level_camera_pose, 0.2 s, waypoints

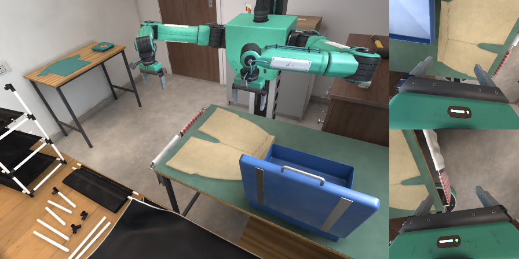R -273 588 1064, 0 100 0, -84 0 55, 107. L 158 578 807, 0 100 0, -84 0 55, 107. Base. Camera 1610, -7 65 76, 99 11 0
R432647516500600500416500555107 L540644452500600500416500555107 B500500500

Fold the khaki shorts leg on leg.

R432647512501600500420500560107 L539645450500600500420500560107
